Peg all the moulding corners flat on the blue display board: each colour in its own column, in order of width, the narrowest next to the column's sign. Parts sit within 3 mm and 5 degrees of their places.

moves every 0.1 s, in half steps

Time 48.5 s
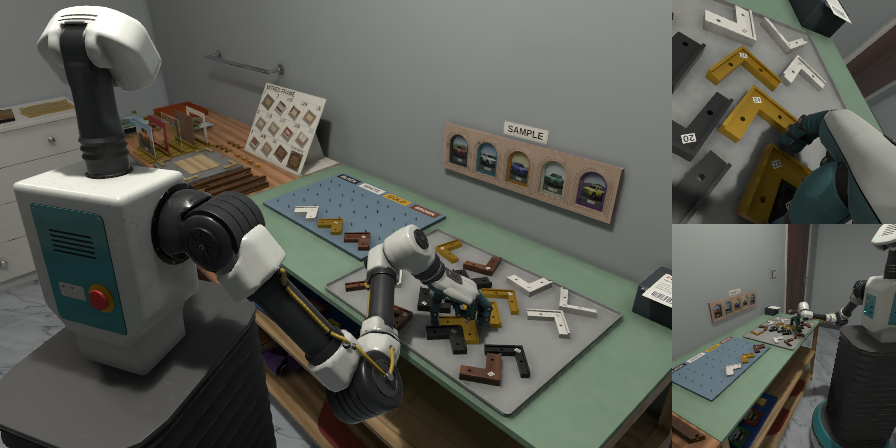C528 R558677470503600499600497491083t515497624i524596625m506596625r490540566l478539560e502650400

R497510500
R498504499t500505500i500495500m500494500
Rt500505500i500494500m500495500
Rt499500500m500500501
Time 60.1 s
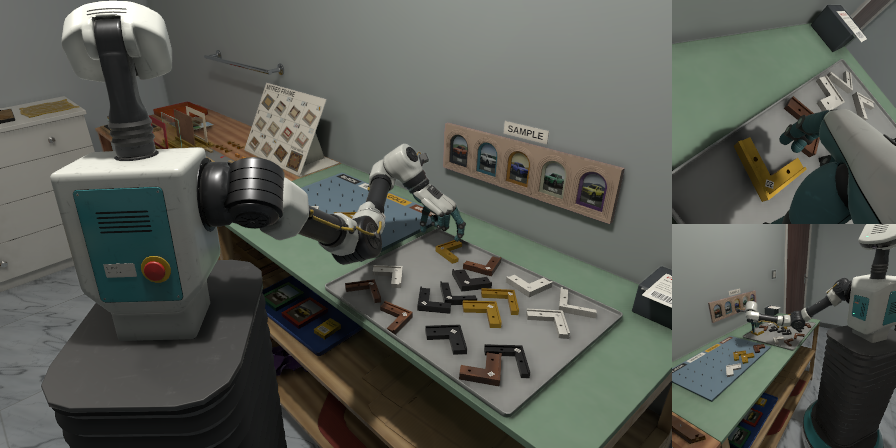C528 R566668551502600499584498445083t515498624i524596625m506596625r490540566l478539560e504638496

R587496423498526499500
R585496419500526500500
R581494414501528498500
R577494413500528497500
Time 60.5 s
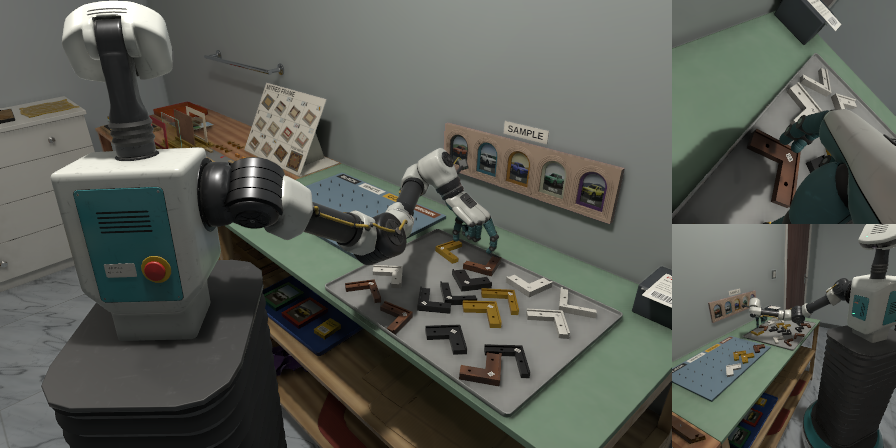C528 R584668534502600499572498430083t515498624i524596625m506596625r490540566l478539560e516634488

R573496408498528499500
R571496404500528500500
R567496403500528500500
R561496403498528499500
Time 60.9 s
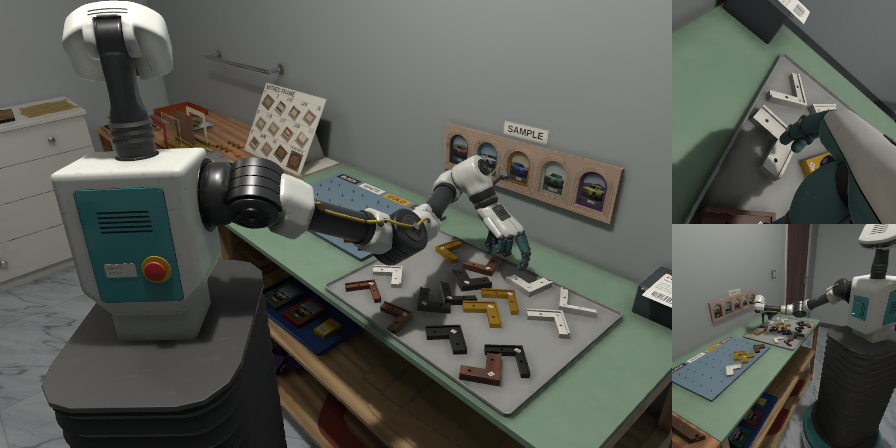C528 R599669515501600498556498417083t515498624i524596625m506596625r490540566l478539560e525628480

R549502417498524499500
R533508434500518500500
R515508461
R502504484501504498500
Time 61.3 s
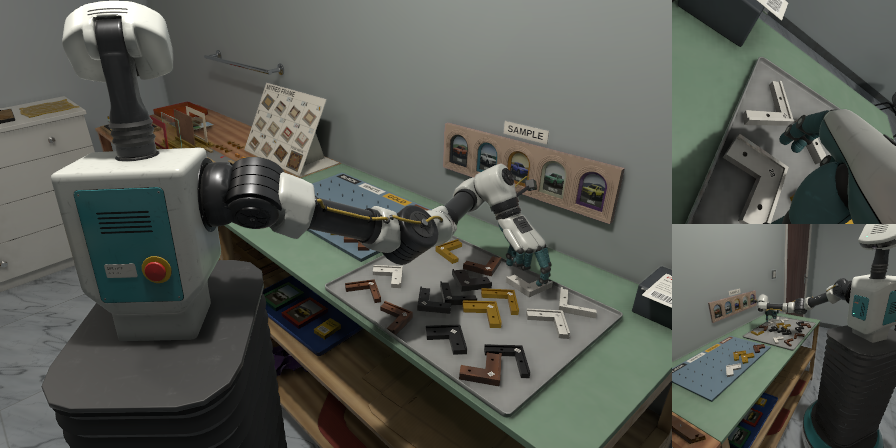C528 R605671504501600498547498412083t515498624i524596625m506596625r490540566l478539560e529624475

R495502496
R496498499
hold
hold
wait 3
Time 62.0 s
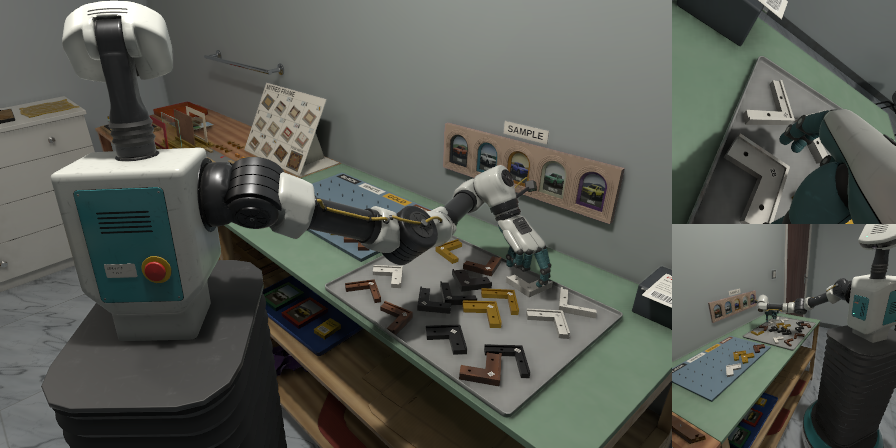C528 R605671504501600498547498412083t515498624i524596625m506596625r490540566l478539560e529624475

R494496495
hold
R496494495
hold
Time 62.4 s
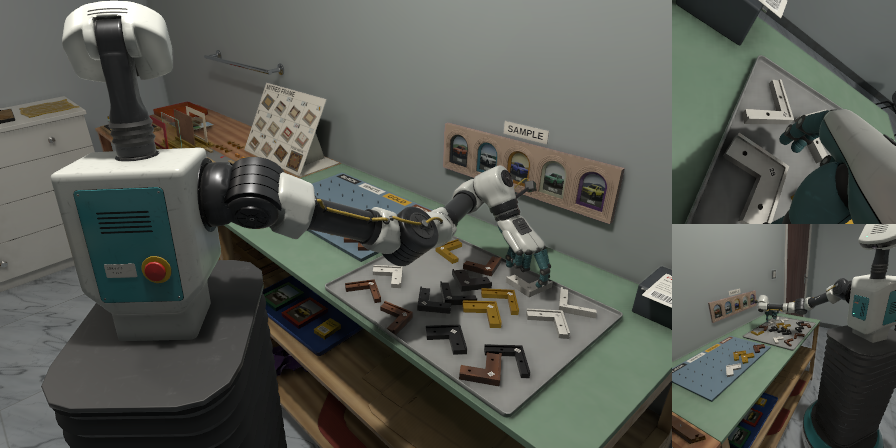C528 R605671504501600498547498412083t515498624i524596625m506596625r490540566l478539560e529625474

hold
hold
R492506497
R491516495498500499500
R491522495
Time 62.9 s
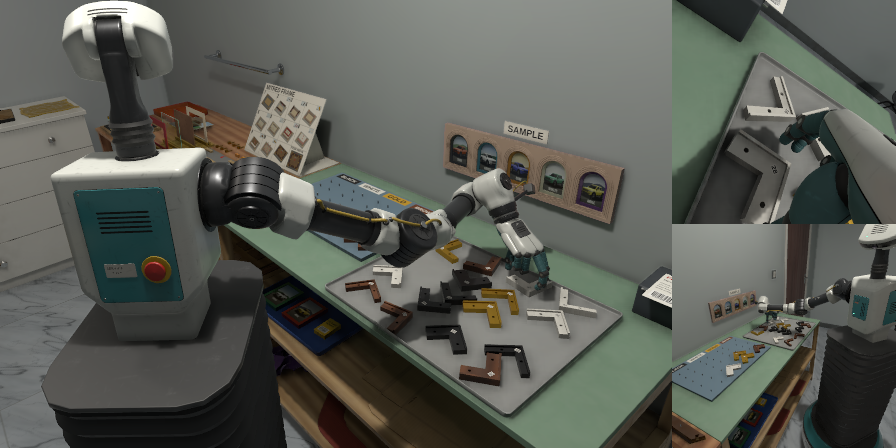C528 R604674504502600497547497412083t515498624i524596625m506596625r490540566l478539560e529625474

R495520496
R497518498
R495514496t500505500i500495500m500495500
R495508496
